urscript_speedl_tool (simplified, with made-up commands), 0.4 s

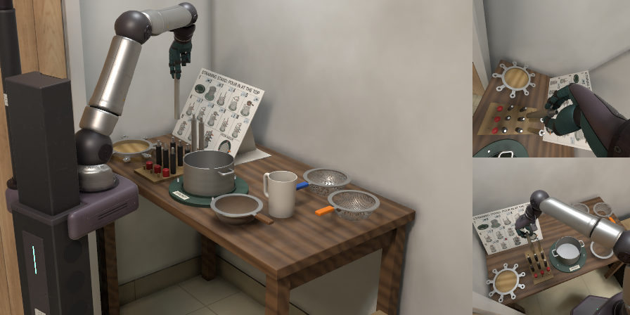R -197 588 2282, 4 99 -13, -28 13 95, 13, tips 15 34 124, 24 62 126, 6 61 125, -10 42 56, -22 42 51. Base. Camera 937, 0 36 93, 100 -1 0

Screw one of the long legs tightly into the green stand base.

speedl(in_tool([0.086, -0.206, -0.110, -0.13, -0.08, -0.66]), a=5)
rq_move(255)
set_thumb([0.000, 0.000, 0.000])
set_index([0.000, 0.000, 0.000])
set_middle([0.000, 0.000, 0.000])
set_ring([0.000, 0.000, 0.000])
set_little([0.000, 0.000, 0.000])
set_base([0.000, 0.000, 0.000])
